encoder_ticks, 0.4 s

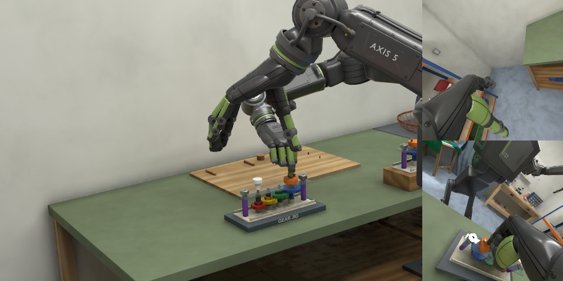R joints 86 41 -101 74 139 -90 -109, 425 -179 953, -15 16 -98, -71 67 21, 0, tips 21 44 80, 18 47 124, 6 43 75, -10 40 67, -22 39 60. L joints 61 112 -28 111 108 -80 9, 308 476 1224, 0 0 -100, -100 0 0, 96, tips 15 12 123, 21 -106 124, 4 -106 125, -13 -107 122, -28 -104 102. Torso joints 451. Base. Camera 6 1472 1517, 34 -90 -26, -94 -34 -6
3029,2510,898,2889,3630,1019,803,0,21,44,80,18,47,124,6,43,75,-10,40,67,-22,39,60,2738,3328,1728,3307,3282,1132,2153,96,15,12,123,21,-106,124,4,-106,125,-13,-107,122,-28,-104,102,451,0,0,2048

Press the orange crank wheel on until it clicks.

3024,2509,908,2886,3623,1015,805,0,21,44,81,19,41,122,6,43,75,-10,40,67,-22,39,61,2733,3324,1736,3305,3279,1129,2155,96,15,12,123,21,-106,124,4,-106,125,-13,-107,122,-28,-104,102,450,0,0,2048
